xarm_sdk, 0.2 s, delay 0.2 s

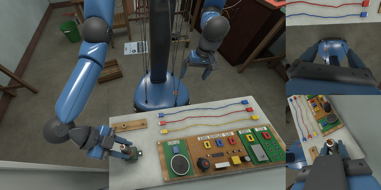R 670 -267 150, 20 67 -71, 96 -29 0, 33. L 378 62 146, 7 -11 -99, -20 -98 9, 94. Base. Camera 750 -183 637, -52 0 -85, 10 99 -7
right.set_servo_cartesian([669.7, -266.9, 150.1, -179.9, -44.8, 73.1])
right.set_gripper_position(296)
left.set_servo_cartesian([378.2, 62.4, 146.0, 174.8, -5.3, -10.9])
left.set_gripper_position(850)
base.move(0.0, 0.0, 0.0)

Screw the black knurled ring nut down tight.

right.set_servo_cartesian([670.5, -267.1, 148.7, -180.0, -44.8, 45.7])
right.set_gripper_position(206)
left.set_servo_cartesian([378.4, 62.4, 145.9, 174.8, -5.3, -10.9])
base.move(0.1, 0.0, 0.0)
